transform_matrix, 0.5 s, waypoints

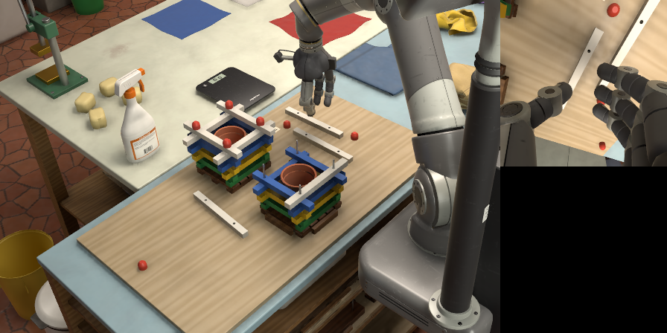R 627 -249 154, -1 -1 -100, 38 -92 1, 28, tips 0 -27 176, 30 25 178, 0 24 178, -30 25 178. Base. Camera -416 905 1244, 58 -50 -64, -70 -71 -9
matrix: 0.924 0.383 -0.008 0.627 0.382 -0.924 -0.012 -0.249 -0.012 0.008 -1.000 0.154; gripper: 0.028; thumb: 0.000 -0.027 0.176; index: 0.030 0.025 0.178; middle: 0.000 0.024 0.178; ring: -0.030 0.025 0.178
base: 0.000 0.000 0.000

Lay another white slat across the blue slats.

matrix: 1.000 0.018 -0.004 0.688 0.018 -1.000 -0.001 -0.314 -0.004 0.001 -1.000 0.072
base: 0.000 0.000 -0.001
